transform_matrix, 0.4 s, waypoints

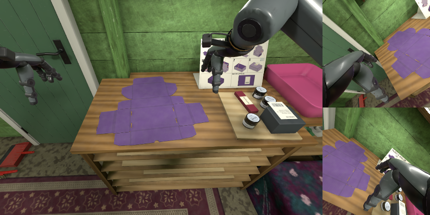R 530 -161 321, 0 0 -100, 100 0 0, 96, tips 17 -13 122, 29 106 123, 6 107 125, -18 107 121. L 488 359 313, 0 0 -100, -100 0 0, 96, tips 17 13 122, 29 -106 123, 6 -94 124, -17 -99 122. Base. Head 0 45. Camera 132 0 581, 71 0 -71, 0 -100 0
right matrix: 0.000 1.000 0.000 0.530 1.000 0.000 0.001 -0.161 0.001 0.000 -1.000 0.321; gripper: 0.096; thumb: 0.017 -0.013 0.122; index: 0.029 0.106 0.123; middle: 0.006 0.107 0.125; ring: -0.018 0.107 0.121
left matrix: 0.000 -1.000 0.000 0.488 -1.000 0.000 0.001 0.359 -0.001 0.000 -1.000 0.313; gripper: 0.096; thumb: 0.017 0.013 0.122; index: 0.029 -0.106 0.123; middle: 0.006 -0.094 0.124; ring: -0.017 -0.099 0.122
base: 0.000 0.000 0.000
head: 0.001 0.785

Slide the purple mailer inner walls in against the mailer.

right matrix: -0.001 1.000 0.000 0.530 1.000 0.001 0.001 -0.161 0.001 0.000 -1.000 0.321
left gripper: 0.071; middle: 0.006 -0.044 0.076; ring: -0.013 -0.040 0.068
base: 0.000 0.000 0.001
